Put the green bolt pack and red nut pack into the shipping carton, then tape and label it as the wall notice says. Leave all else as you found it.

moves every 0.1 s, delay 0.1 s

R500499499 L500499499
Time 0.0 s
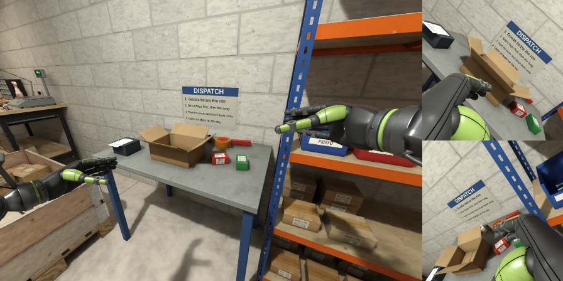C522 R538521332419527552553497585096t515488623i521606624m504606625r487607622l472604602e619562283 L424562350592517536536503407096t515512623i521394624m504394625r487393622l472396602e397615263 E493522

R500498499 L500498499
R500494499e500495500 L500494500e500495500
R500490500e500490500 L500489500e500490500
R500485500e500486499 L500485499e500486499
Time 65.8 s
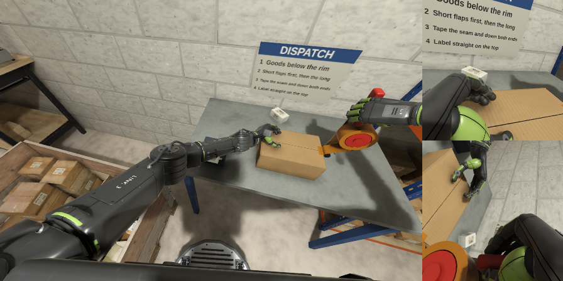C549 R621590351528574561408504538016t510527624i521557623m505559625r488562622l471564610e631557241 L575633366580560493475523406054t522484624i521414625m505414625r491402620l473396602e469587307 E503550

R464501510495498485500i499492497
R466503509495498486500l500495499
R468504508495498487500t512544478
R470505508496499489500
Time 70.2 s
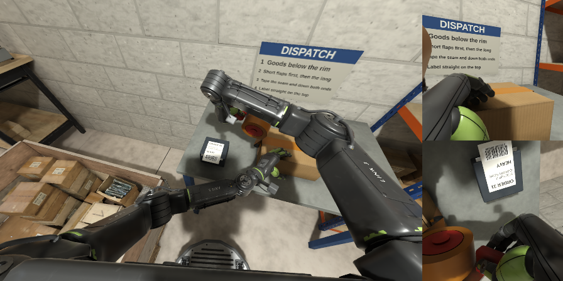C550 R526602371578542546450586507014t523534623i520566625m505560625r488554619l473558608e563567312 L576636333585552511477554419078t515500624i521407626m504407625r488405621l472404607e457615285 E503550

R504501496486494482500t492536481i501477491m500490495r500500501 Ll495510503
R502501497486494482500 Lr499518500
R502502497487494483500t490539480i501479493m500492496 Ll495510503
R504501497492496488500
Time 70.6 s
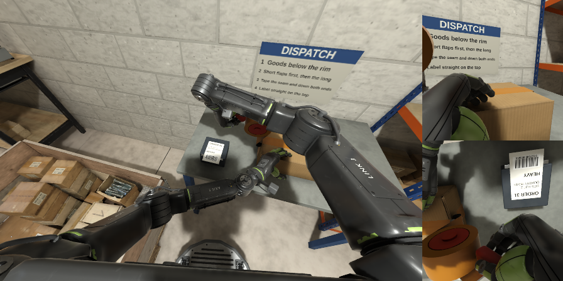C550 R526603370582532547471595485014t525533624i520566625m504558624r488554620l473558608e555564313 L576636333585552510477554419078t515500624i521407626m504407625r488406622l472405607e458615285 E503550

Rt487538480 Ll495514504
Rt486537480m501492497r500501500 Lr498517500l495510503
Ll494514504
R506500498 Ll495512503
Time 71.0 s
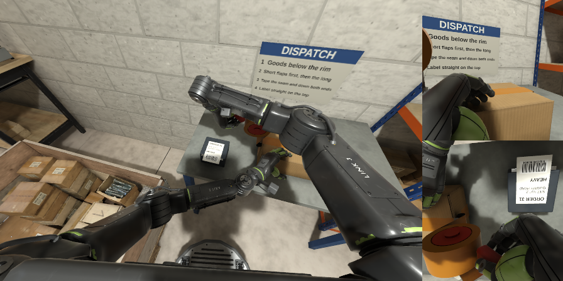C550 R526603370581531549476595481014t525534624i520568625m503558624r488554620l473558608e552564313 L576636333585552510476554419078t515500624i521407625m504407625r488407622l471405607e458615285 E503550

R507509498r500498500 L499512496l496515504
R507517497 Ll497516504
R508517497498502496500 Lr499516500l498515504
R510511497499501498500i501475492r500503501 Lr499515500
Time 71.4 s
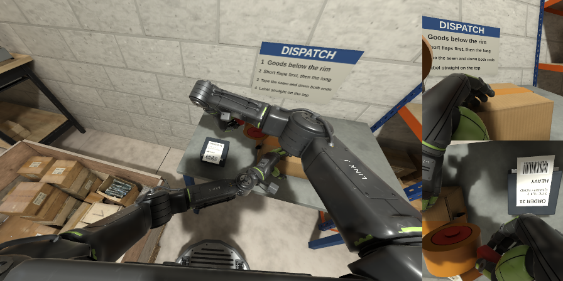C550 R526608370581531549475595481014t525534624i520568625m504559624r488553620l473558608e553566312 L576635333585552510476554419078t515500624i521407626m504407625r487408622l471406608e458615286 E503550

R516501496501501502500m501492497r499505501 Ll499512503
R523492494502501507500 Lr499514499l500515503
R528487493503501510500t486537480r500498499e541494497 Ll499512503
R529488491504503511500e545489494 Lr498514499l499512503
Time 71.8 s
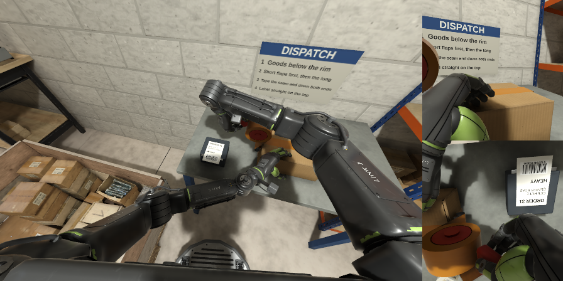C550 R531607369577540550463592483014t525534624i520568625m504559624r487557621l473558608e561568312 L576636333585552510476554419078t515500624i521407626m504407625r488408622l474408608e458615285 E503550

R524492492509507515500e542496491 Lr498513500l499512503
R515494495513512519500e536506488 Ll500513503
R502495497513513520500e523510490 Lr497514500
R490493499512511516500t488537480i499474491r500501500 L500509495
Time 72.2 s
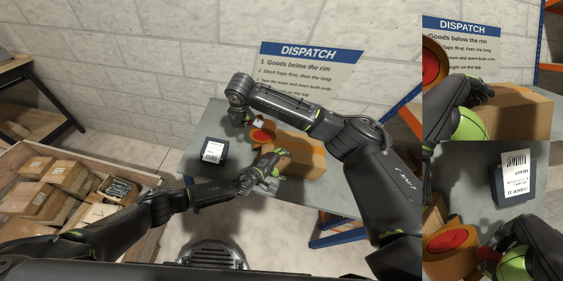C550 R537604367568553550437578502016t521534624i521568625m504561625r488554620l473558608e580567308 L576635333585552510477554419078t515500624i521407626m504407625r488407621l476408608e457615286 E503550

R476484503507507507500i499476492m501488496r500498499 L498496491e494493510
R467473507502503499500t493536480m501487495r501493497 L496483484r498514500e488488518
R465462507499501494500 L492476475r499510500l497508501e484490516
R470457505498500492500t494536480i498479492 L490474467r500496500l499496499e484494510
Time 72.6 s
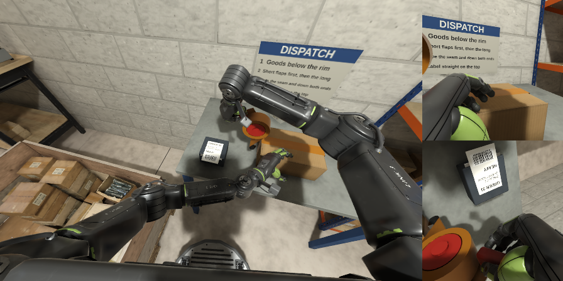C550 R526597369567556549431571514016t515533624i523566625m504563626r487559622l473558608e575566309 L574631328584553509477551417078t515500624i521407625m504407625r486419622l474419610e453613289 E503550

R478453503499500494500e471461509 L489474461r502488500l499488498e486497504
R485455501500500497500e480462505 L491476462r502488500l499487498e489499501
R493471500i497481493r501491496e489479502 L495486476e494500500
Re495494500 Ll499497499e498500501
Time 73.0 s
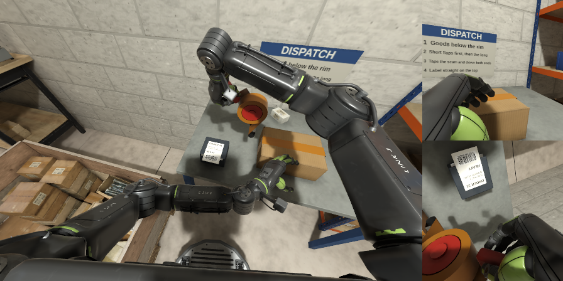C550 R518579370571552548436575513016t514532624i523565625m504562626r487560622l473558608e563551313 L570621313584553508477550417078t515500624i521407625m504407625r487408622l473407608e448612292 E503550

R500499500 Lr500499500
hold
L499498499
hold
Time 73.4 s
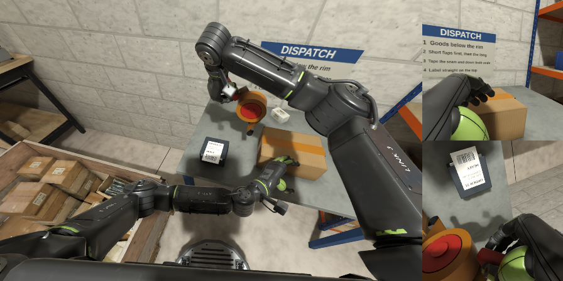C550 R518578371571552548436575513016t514532624i522565625m504562626r487559621l473558608e562550313 L570621313584553508476550416078t515500624i521407625m504407625r487407622l472405607e447612291 E503550

B500498501
B500492505
B501484510
B502475516
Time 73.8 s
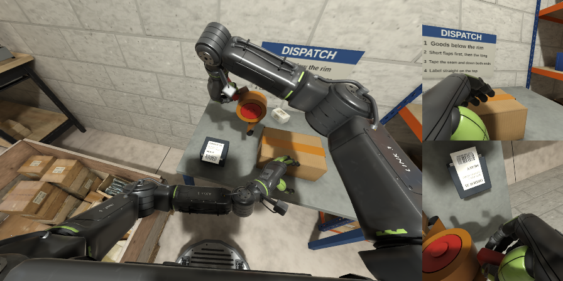C550 R518578371571552548436576513016t514532624i522565625m504562626r487559621l473558608e563550313 L570621313584553508477550417078t515500624i521407625m504407625r487407622l472405607e448612292 E503550

B502467521
B502460525
B503454529
B504448533
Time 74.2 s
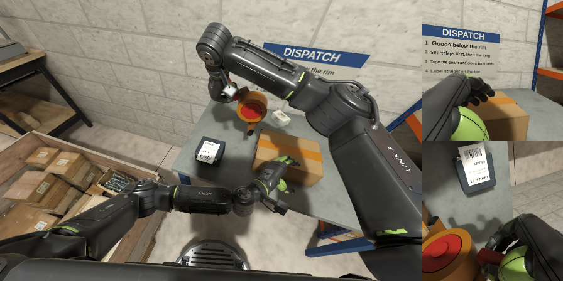C550 R518578371571552548436575513016t514532624i522565625m504562626r487559621l473558608e563550313 L570621313584553508476550416078t515500624i521407625m504407625r487406622l472405607e448612292 E503550

B504444536
Rt496537481i499480493r502490496 B505440538
B505438540
B505437541
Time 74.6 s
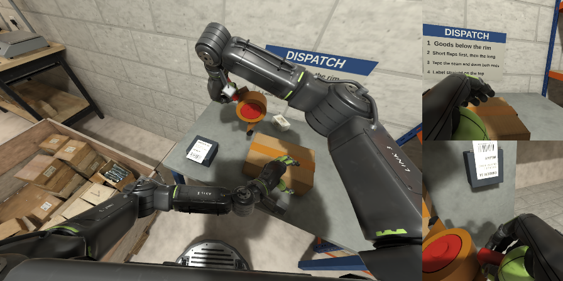C550 R518578371571552548436575513016t514532624i522565625m504562626r487559621l473558608e560550313 L570621313584553508476550417078t515500624i521407625m504407625r487406622l472405607e445612293 E503550

B505436541
B505437540
B505440538
B505444536
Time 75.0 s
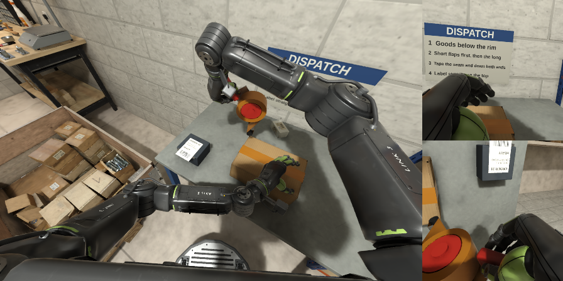C550 R518578371571552548435575513016t514532624i522565625m504562626r487559621l473558608e559550313 L570621313584553508476550417078t515500624i521407625m504407625r487406622l472405607e444612293 E503550

B504448533
B503453530
B503459526
B502466522
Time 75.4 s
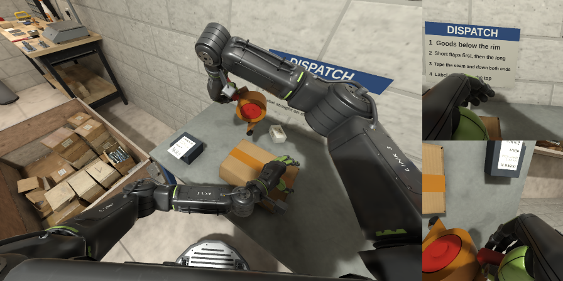C550 R517578371571552548435575513016t514532624i522565625m504562626r487559621l473558608e559550313 L569621313584554508476550416078t515500624i521407625m504407625r487406622l472405607e444612292 E503550

B501474517
Rt497537482r501490495 B501482511
B501490506
hold
